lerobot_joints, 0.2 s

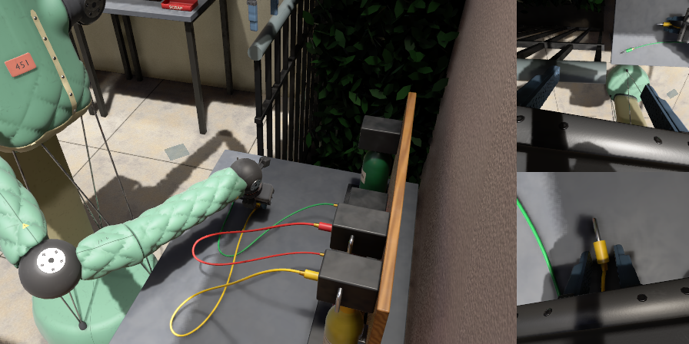R joints 60 18 -84 92 74 -64 -31, 691 183 15, -8 42 -90, 98 19 0, 30. L joints -12 116 18 123 113 -79 38, 580 452 463, 0 0 -100, 0 -100 0, 110. Torso joints 750. Base. Camera 1189 -658 993, -38 65 -66, 88 48 -3
{"right_j1.pos": 59.6, "right_j2.pos": 17.9, "right_j3.pos": -84.4, "right_j4.pos": 91.7, "right_j5.pos": 73.5, "right_j6.pos": -64.4, "right_j7.pos": -31.1, "right_grip.pos": 27, "left_j1.pos": -12.4, "left_j2.pos": 116.4, "left_j3.pos": 17.5, "left_j4.pos": 123.2, "left_j5.pos": 113.3, "left_j6.pos": -78.9, "left_j7.pos": 38.0, "left_grip.pos": 100, "t1.pos": 750.1, "forward.pos": 0.0, "left.pos": 0.0, "turn_left.pos": 0.0}

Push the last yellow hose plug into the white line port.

{"right_j1.pos": 59.6, "right_j2.pos": 18.0, "right_j3.pos": -84.5, "right_j4.pos": 92.0, "right_j5.pos": 73.1, "right_j6.pos": -64.3, "right_j7.pos": -30.8, "right_grip.pos": 0, "left_j1.pos": -12.4, "left_j2.pos": 116.4, "left_j3.pos": 17.5, "left_j4.pos": 123.2, "left_j5.pos": 113.3, "left_j6.pos": -78.9, "left_j7.pos": 38.0, "left_grip.pos": 100, "t1.pos": 750.1, "forward.pos": 0.1, "left.pos": 0.0, "turn_left.pos": 0.0}
